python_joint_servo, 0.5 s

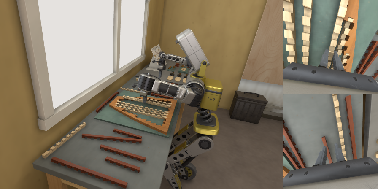R joints 111 84 -99 105 -85 100 22, 370 -431 102, 0 0 -100, -1 -100 0, 25. L joints 108 28 -109 111 -76 61 77, 386 23 46, 1 -24 -97, -1 -97 24, 15. Torso joints 328. Base. Camera 96 1224 670, 23 -88 -42, -95 -29 8
right.servo_j([1.936, 1.462, -1.734, 1.833, -1.481, 1.754, 0.385])
right.gripper.move(0.025)
left.servo_j([1.885, 0.483, -1.903, 1.931, -1.321, 1.067, 1.347])
left.gripper.move(0.015)
torso.move(0.328)
base.move(0.000, 0.000, 0.000)

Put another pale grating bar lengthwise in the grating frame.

right.servo_j([1.937, 1.461, -1.733, 1.832, -1.480, 1.755, 0.385])
left.servo_j([1.919, 0.410, -1.942, 1.888, -1.294, 1.130, 1.360])
left.gripper.move(0.000)
